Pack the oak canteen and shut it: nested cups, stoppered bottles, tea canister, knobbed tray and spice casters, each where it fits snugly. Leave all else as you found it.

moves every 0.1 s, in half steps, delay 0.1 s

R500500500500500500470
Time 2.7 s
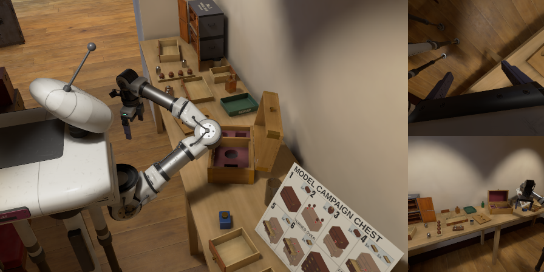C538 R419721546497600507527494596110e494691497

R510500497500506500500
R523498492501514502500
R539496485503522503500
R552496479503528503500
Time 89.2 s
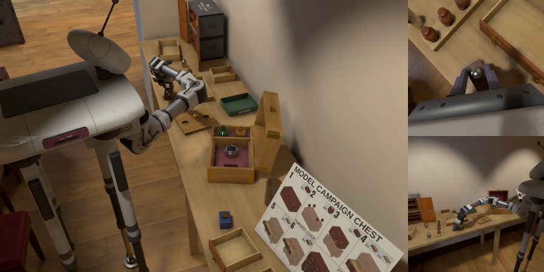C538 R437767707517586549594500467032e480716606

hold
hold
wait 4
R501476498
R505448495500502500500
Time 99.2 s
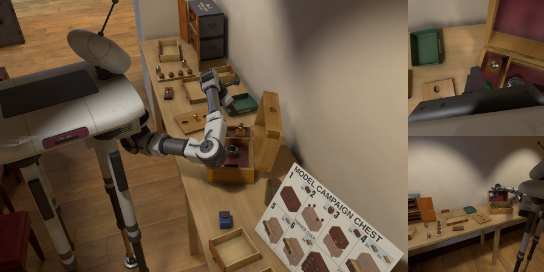C538 R521734595547586522543499410000e497709496

R421508582501480502540
R421512582500480500540
R421514582500480500540
R421516580500478500540
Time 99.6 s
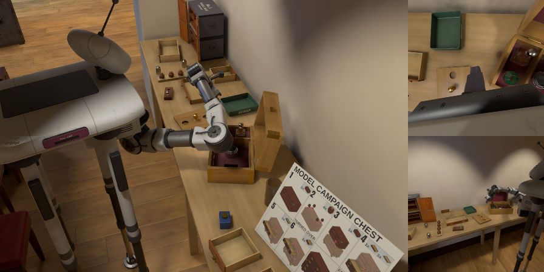C538 R504735613543586528555499417002e503705512

R421516580501478502528
R421518582501478502500
R421518582500476500500
R423520580500476500500
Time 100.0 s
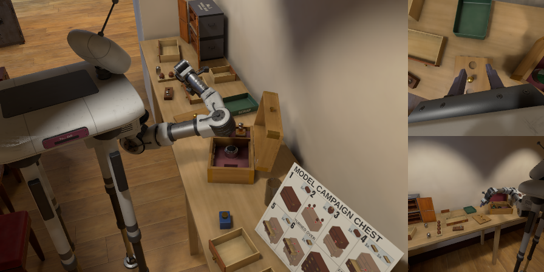C538 R487739631538586534568500426044e506702531

R423520580501478502500
R421520582501478502500e493508600
R423522582500478500500
R423524580500478500500
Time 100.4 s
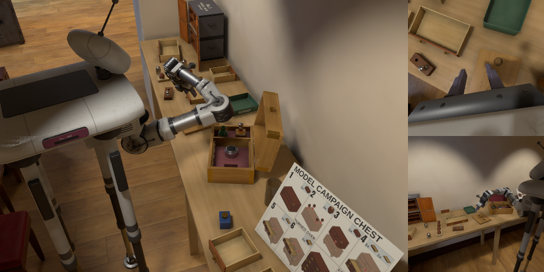C538 R470743649531586540579500439044e505701553

R423522580500478500500
R425524581501480502500
R428528583501482502500
R427530581500482500500
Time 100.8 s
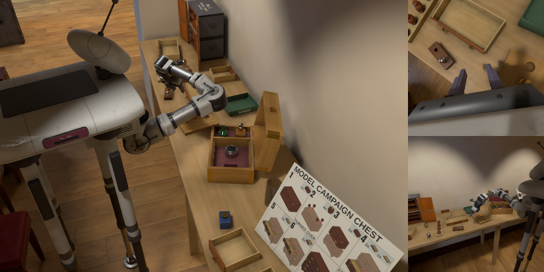C538 R454748666524587543588500452044e500703574

R433532579500484500500
R442536574502486499500
R460536559502488501500
R478532541501492502500
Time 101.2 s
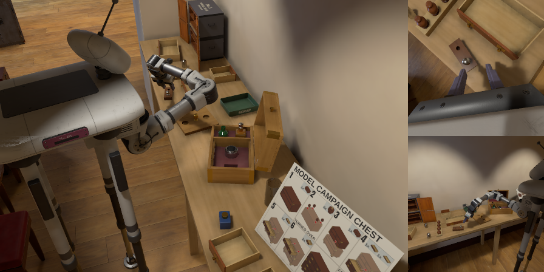C538 R439755683519587546593499463044e491707591

R493520521
hold
hold
hold
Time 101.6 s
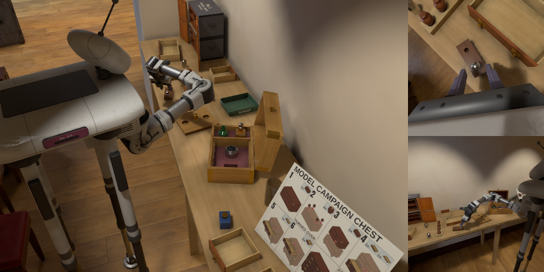C538 R436759689517587546594500466044e488710596

hold
R502516508
R505534517
R503540520
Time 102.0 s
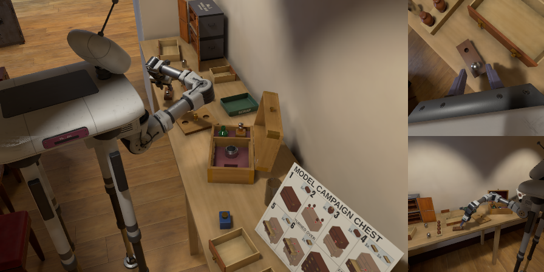C538 R437760689517587547594500466044e488710596

R503534518502500499500
R503520510
hold
hold
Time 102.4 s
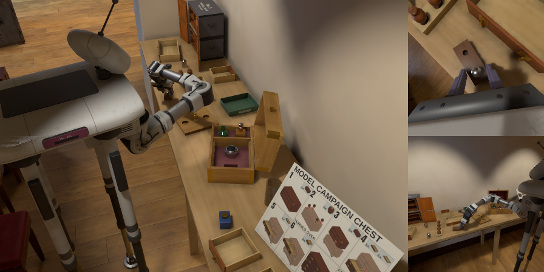C538 R438767693517587547594500466044e488714598

R500500500500500500460
R500500500500500500460
R500500500500500500460
hold
R500500500500500500466
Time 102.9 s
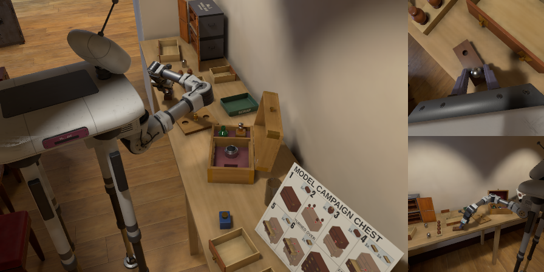C538 R438768693517587547594500466027e488714598

hold
hold
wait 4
R502478499
R505452495500502500500
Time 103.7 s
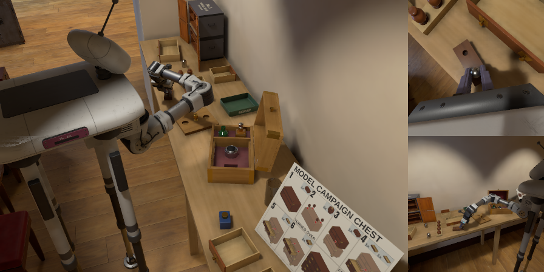C538 R438767693517587547594500466021e488714598

R515434479500506500500
R527428461500510500500
R540434441500512500500
R548444428500514500500
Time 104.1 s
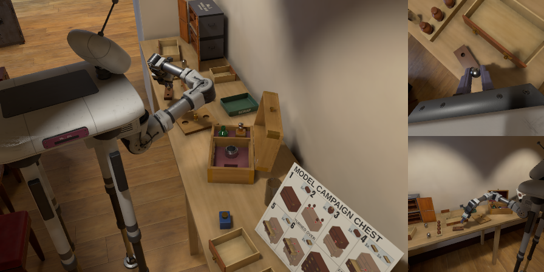C538 R442753687519586547592500461021e489707594

R555456420498516499500
R555464416498518501500
R557470414500518500500
R559474413500518500500e531492419
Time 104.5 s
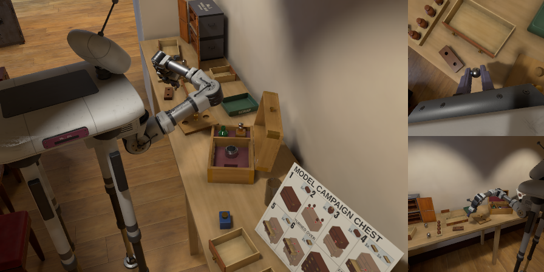C538 R453744670525586544587500451021e497701578

R558478411498520501500
R558480411498520501500
R558482411498520501500
R558484411498522501500
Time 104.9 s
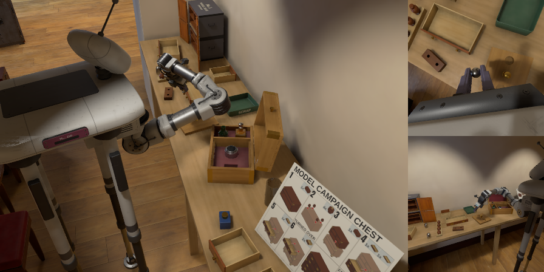C538 R465739650530587540579500439021e503699560

R560486411499522498500
R560486411499520498500e507508405
R558488409498520501500e504516403
R558488411498520501500
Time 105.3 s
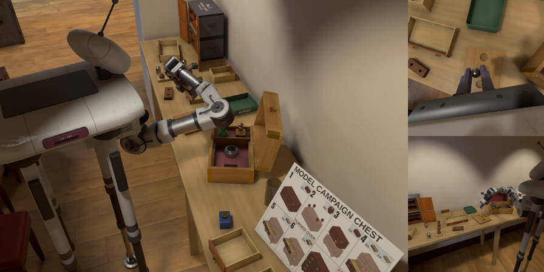C538 R478736631537586535569500428021e506699539

R560490411500520500500
R560490411500520500500
R558492409500518500500
R558494409498518501500
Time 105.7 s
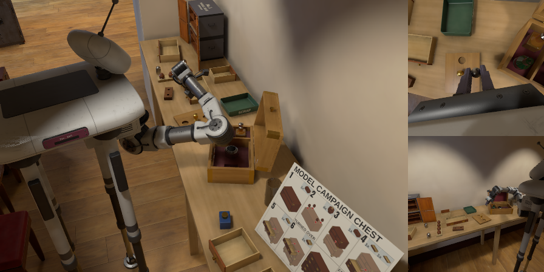C538 R491734611541586529558500418021e504703517

R558496411498516501500e472534408
R558500411500516500500e457520404
R554508417500514500500e446506405
R546514427499512498500e451510420
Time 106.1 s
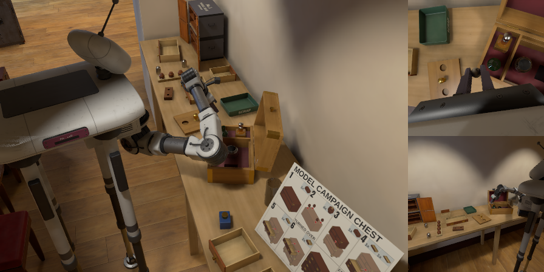C538 R503733592544587524547500412021e497708496

R532524450500508500500
R518528474500504500500
R506518490
R501506498
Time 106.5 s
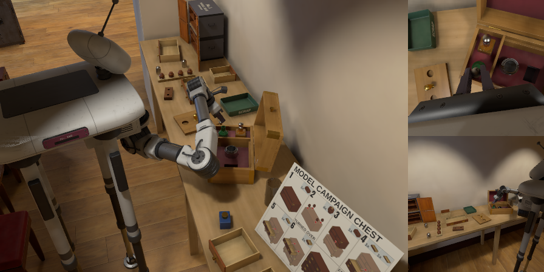C538 R509738583545587522543500410021e489712483

hold
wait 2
R501502502
R505504503
R507504502
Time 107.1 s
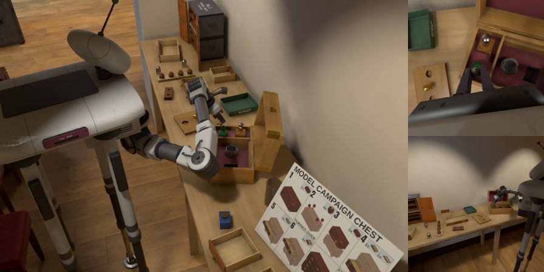C538 R509739582545587521543500410021e489713483

R507506504
R507506504
R507506504
R507506502
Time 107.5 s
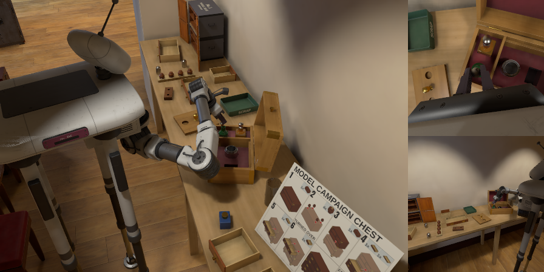C538 R510740583545587521543500410021e490713484

R504508501
R502508501
R501510502
R500510500
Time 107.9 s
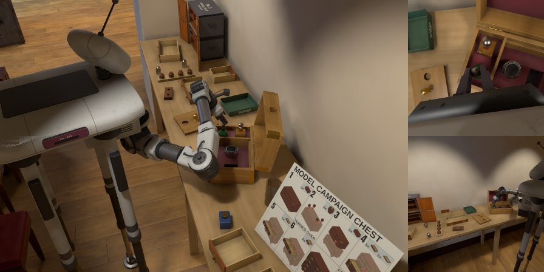C538 R512741584545587521543500410021e490714484

R500510500
R500512500
R500514500
R500512500
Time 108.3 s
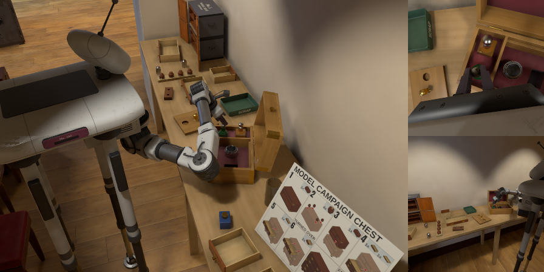C538 R512743584546586522543500410021e490715484

hold
hold
hold
R500500500500500500500
hold
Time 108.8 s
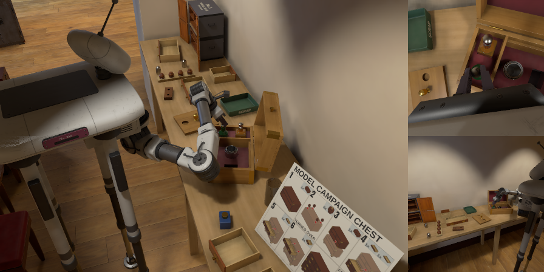C538 R512744584546586522543500410021e490715483

hold
hold
R500502500500500500511
hold
hold
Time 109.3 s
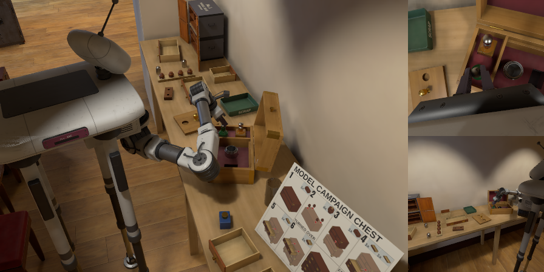C538 R512744584546586522543500410022e490715483

hold
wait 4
R500500500499500502500
R501500498
hold
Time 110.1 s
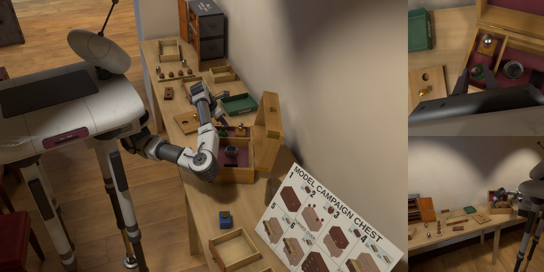C538 R512744584545586522543500410032e490715484

R500500500
hold
hold
R500492500
R500482500
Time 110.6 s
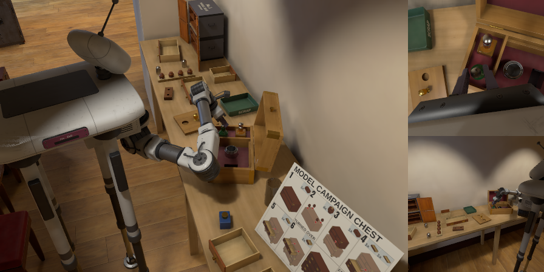C538 R512744584545587521543500410032e490715484

R501476502
R504476505
R504484505
hold
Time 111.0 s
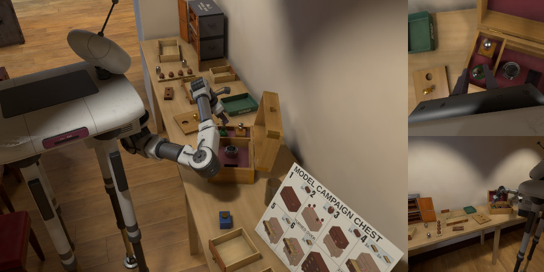C538 R512739584545587521543500410032e490713485

hold
R500500500500500500469
hold
hold
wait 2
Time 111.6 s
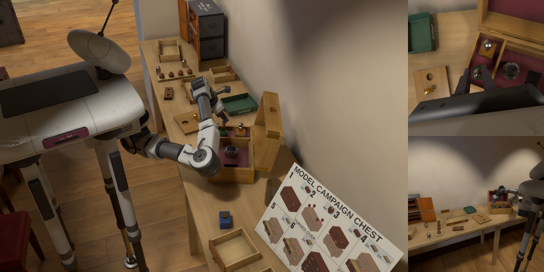C538 R512739584545587521543500410018e490712485

hold
hold
R500506500
R500514500
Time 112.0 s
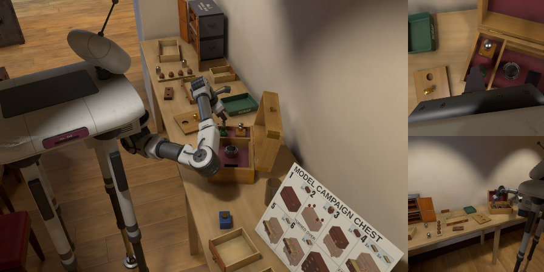C538 R512739584545587521543500410000e490712485

R500520500
R500526500
R502532501
R502532501
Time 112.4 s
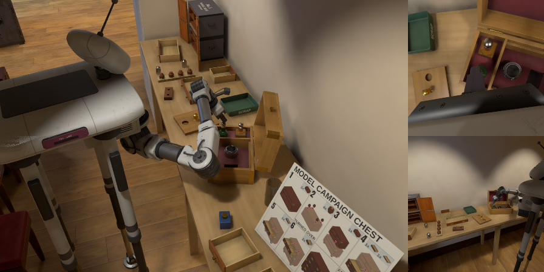C538 R512741584546586522543500410000e490714484

R502534501499500502500
R505540503
R505542503
hold
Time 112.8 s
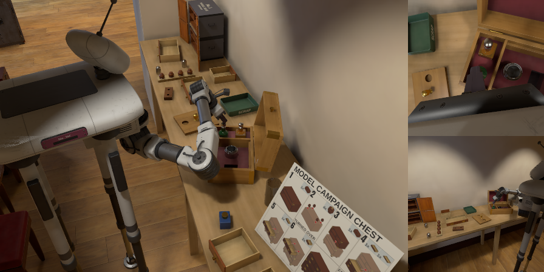C538 R512741584547585523543500410000e490714484

hold
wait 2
R505520503
R506496498495502505500
R509468481497510505500
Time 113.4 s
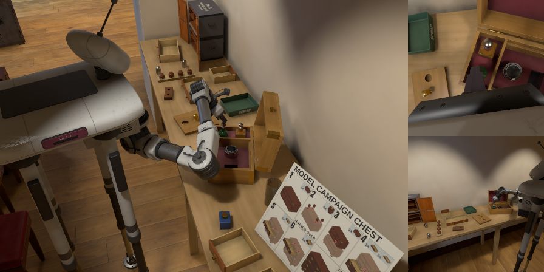C538 R513741584546586522543500410000e490714484

R513446457501516502500
R517452427500522500500
R523474404499528498540
R526490391500532500540e430496434
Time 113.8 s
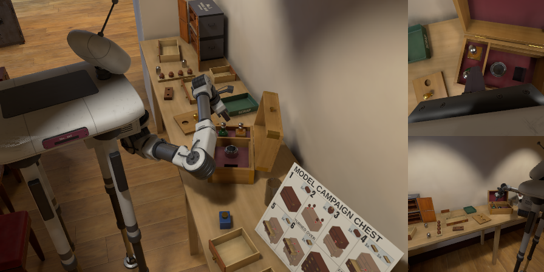C538 R516732573548587515530500405000e485710480

R525500389500534500540e417486434
R523508390500536500540e419492442
R524512392498536501536e433508452
R524512394498536501500
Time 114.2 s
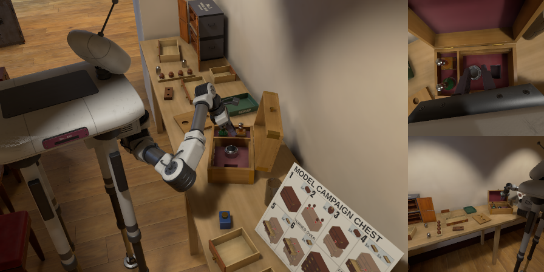C538 R521733549550587503505500400032e469709466

R522512394499538498500
R522512392499538498500
R524514392498536501500e430482472
R524516392498534501500e431476478
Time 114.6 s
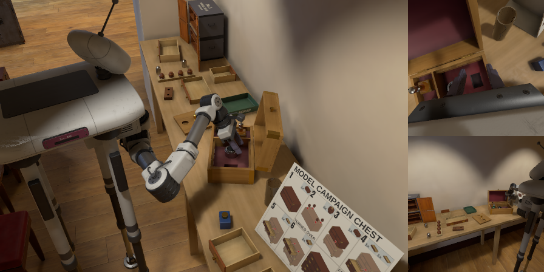C538 R526735526549586489478500403047e456713458

R521514390499534498500
R521514397500530500500
R521516403500524500500
R516512423498518501500
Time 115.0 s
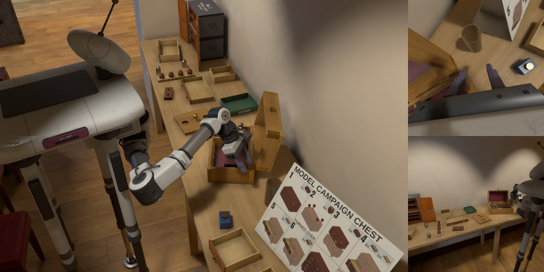C538 R530738503545587478456500410047e444711454

R510508445498512499500
R505504474
R502502491500502500500
hold
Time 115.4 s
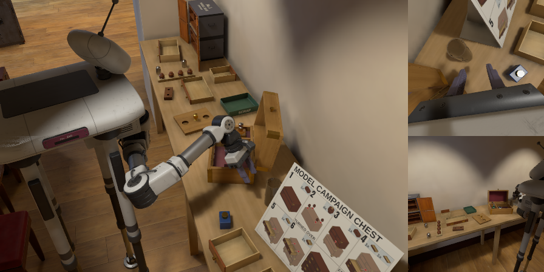C538 R532740493544586474449500414047e439713453

hold
R501500502
hold
R501500502
R501500502
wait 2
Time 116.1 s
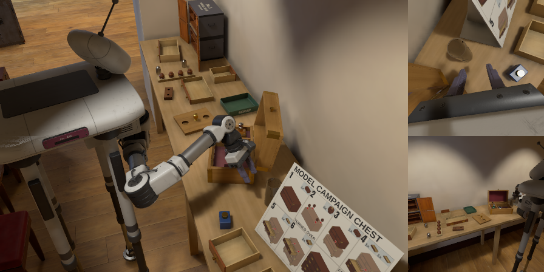C538 R532740493543586474449500414047e440713453

hold
B501504497
B502510492
B503518487
B504525482
B505531478
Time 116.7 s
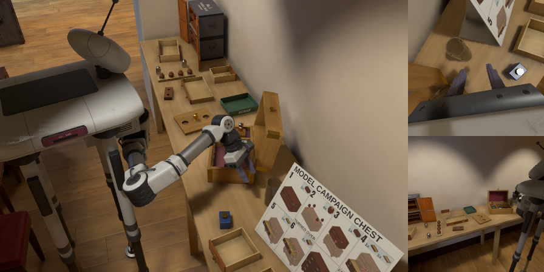C538 R531740493543586473447500415047e437713455

B506535475
B507538472
B507539471
B507539471
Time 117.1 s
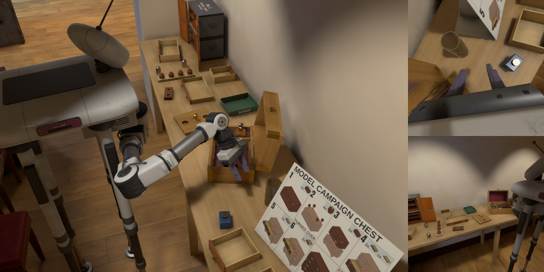C538 R524740495541586470441500419047e428713464

B507537472
B506535474
B505531478
B504525482
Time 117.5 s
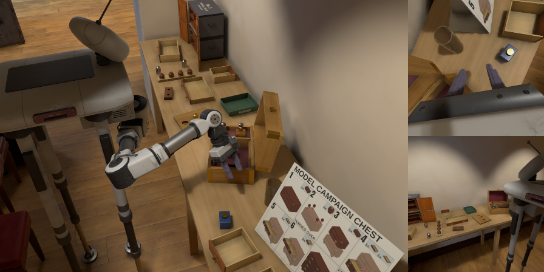C538 R517740498538586467434500424047e419713475

B503518486
B502511491
B501505496
B500504497
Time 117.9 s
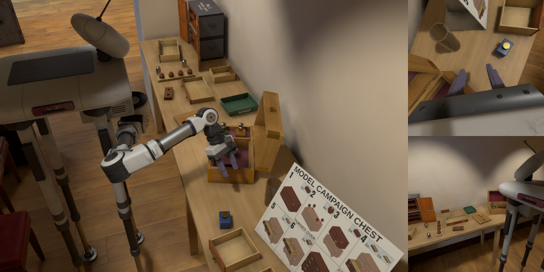C538 R514740500536586465431500427047e415713481

B499510493
B499518487
B498526482
B498531478
